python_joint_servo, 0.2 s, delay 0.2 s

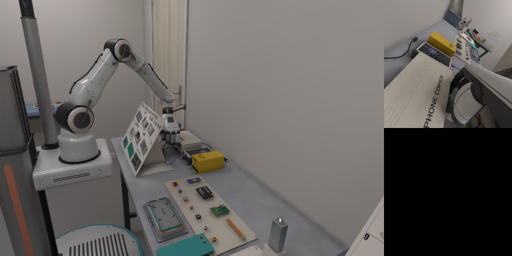R joints -26 34 102 -52 80 120, 553 116 33, 1 5 -100, -17 -98 -5, 1, tips 24 51 155, 26 82 157, 9 64 89, -14 61 80, -31 60 72. Torso joints 490. Base. Camera 96 -1029 590, 42 84 -33, 90 -44 4
arm.servo_j([-0.449, 0.601, 1.773, -0.914, 1.404, 2.089])
arm.gripper.move(0.001)
arm.move_thumb(0.024, 0.051, 0.155)
arm.move_index(0.026, 0.082, 0.157)
arm.move_middle(0.009, 0.064, 0.089)
arm.move_ring(-0.014, 0.061, 0.080)
arm.move_little(-0.031, 0.060, 0.072)
torso.move(0.490)
base.move(0.000, 0.000, 0.000)

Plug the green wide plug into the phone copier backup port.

arm.servo_j([-0.484, 0.525, 1.859, -0.956, 1.399, 2.089])
arm.gripper.move(0.003)
arm.move_thumb(0.023, 0.048, 0.155)
arm.move_index(0.026, 0.083, 0.157)
arm.move_ring(-0.014, 0.061, 0.079)
arm.move_little(-0.030, 0.059, 0.072)
